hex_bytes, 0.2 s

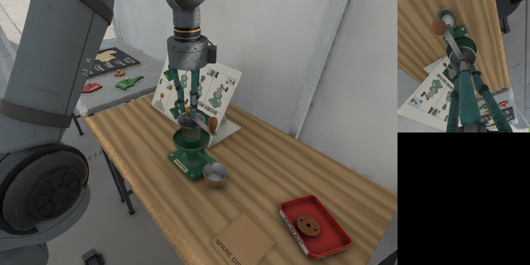R -29 350 547, 0 100 0, -58 0 -81, 29. Base. Camera 573, -1 63 78, 100 1 0

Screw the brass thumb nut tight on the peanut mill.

8008008007EC806D01E6A800800800
